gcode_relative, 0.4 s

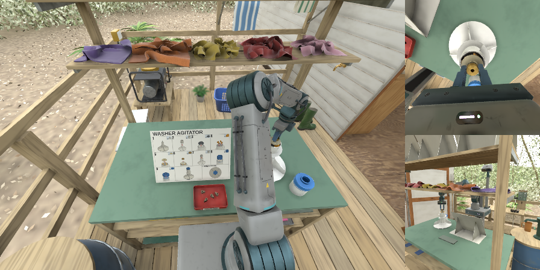R 531 -264 248, 1 1 -100, 64 -77 0, 28. Base. Camera 5 146 826, 70 -4 -71, -6 -100 0

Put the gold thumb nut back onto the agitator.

G91 G1 X0.9 Y-0.6 Z-0.2 A0.0 B0.5 C-45.0 S0.0
